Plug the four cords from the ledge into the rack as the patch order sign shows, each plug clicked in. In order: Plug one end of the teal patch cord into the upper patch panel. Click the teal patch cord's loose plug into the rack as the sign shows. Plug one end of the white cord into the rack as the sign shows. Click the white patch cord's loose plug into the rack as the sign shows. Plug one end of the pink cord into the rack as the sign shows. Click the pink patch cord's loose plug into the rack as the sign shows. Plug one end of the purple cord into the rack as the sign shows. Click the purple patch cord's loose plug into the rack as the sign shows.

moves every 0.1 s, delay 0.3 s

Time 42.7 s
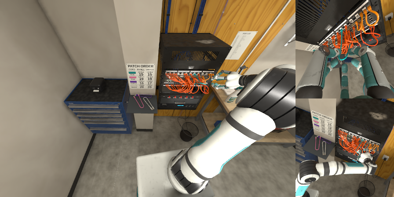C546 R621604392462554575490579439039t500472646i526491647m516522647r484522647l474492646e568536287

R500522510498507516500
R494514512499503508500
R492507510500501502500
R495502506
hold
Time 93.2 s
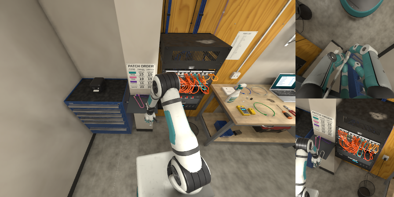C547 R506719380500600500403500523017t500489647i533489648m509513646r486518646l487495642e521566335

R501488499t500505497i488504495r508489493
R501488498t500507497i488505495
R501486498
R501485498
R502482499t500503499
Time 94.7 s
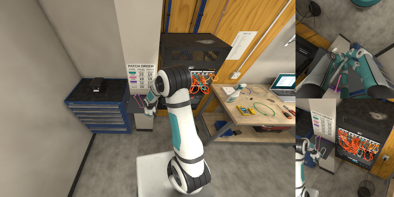C546 R507696386504598519406497533008t500489647i518494645m508512646r494509642l488496642e524550321

R501492512512506498500
R501491513512506498500
R500490515513507499500
R500490518516509498500
R500490520518510498500
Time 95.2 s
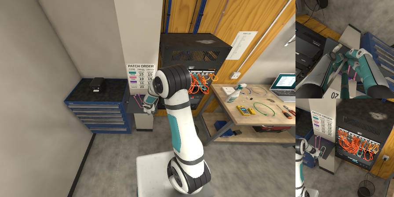C546 R507692395510591540410491543008t500489647i518494645m508512646r494509642l488496642e521549318

R499496519515507499500
R500505515510505499500
R502514511
R502517508
R502515505
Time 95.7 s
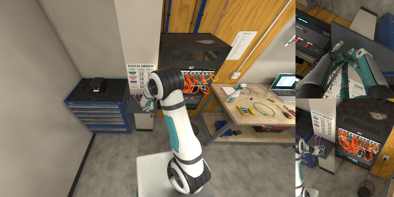C546 R506688405520577561417481552008t500489647i518495645m508512646r494509642l488496642e517552320

R501510503
R501506500
hold
R501499499
hold
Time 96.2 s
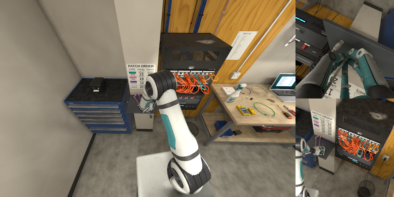C547 R506695410522574563418480553008t500489647i518495645m508512646r494509642l488496642e514559326

hold
R502499501496500502500
R503500503491500504500
R504499505488500504500
R504499505488500504500
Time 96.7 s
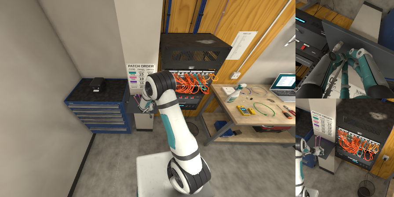C547 R506696410522575562418480553008t500489647i518495645m508512646r494509642l488496642e514559327

R503499504490500504500
R502500503491500503500
R501499501494500502500
R501499500
R501499499
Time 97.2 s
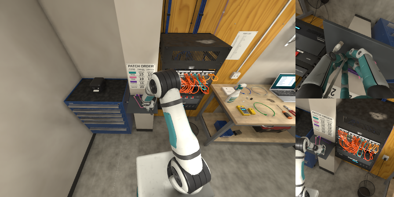C547 R507697412516587546419485557008t500489647i518495645m508512646r494509642l488496642e518559328

hold
Rt500495500i498501502m501501501r497504505l497499505
Rt500493500i497501502m502501501r496505505
Rt500493500m502501501r496505505
Rt500497500r498502502
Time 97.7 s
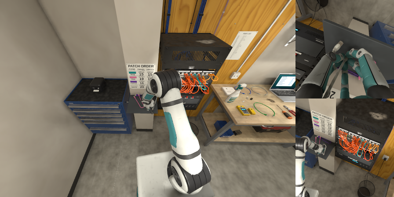C547 R507697412515589543419486557009t500489647i518494645m508512646r494509642l488496642e519559328

R502499499501500500500t500501500r499500500
R502497498503500499500i500500499r501499499
R501495498507500498500t500501500
R500493498510503496500
R500491498512507495500
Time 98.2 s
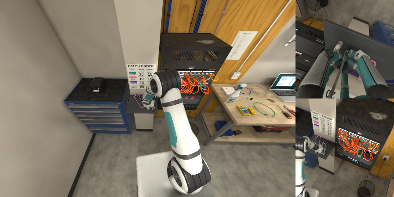C547 R508697412516589544419486557018t500483646i515495647m510513647r490514647l485495647e519559328

R499489500512517495500
R499490501509526496500
R499490502505532497500
R500490502501535499500
R500489501499535502500
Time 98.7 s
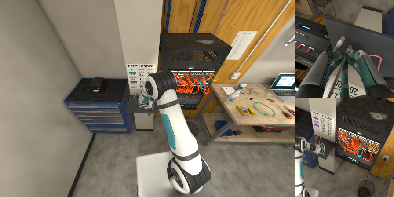C546 R507692413532577555429481568017t500484646i515495646m510513647r490513647l485495647e514559326

R501489501498535504500
R502488501497535506500
R502489501497534507500
R502489501499534508500
R503489501500534508500
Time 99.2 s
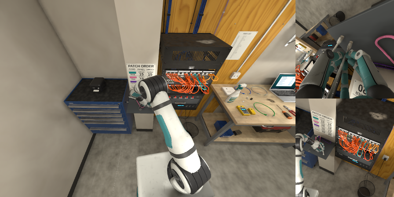C547 R508687413557578525485480597017t500484646i515495646m510513647r490513647l485495647e508568331

R503490501500528506500
R503493500500520504500
R502496499500511503500
hold
hold
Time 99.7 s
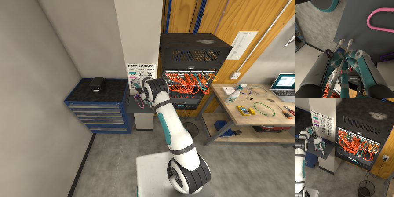C547 R508682413551586491544484589017t500484646i515495646m510513647r490513647l485495647e511575337

hold
R503498500501503501500
R505497501501507503500
R507495502502513505500
R509495502503518507500
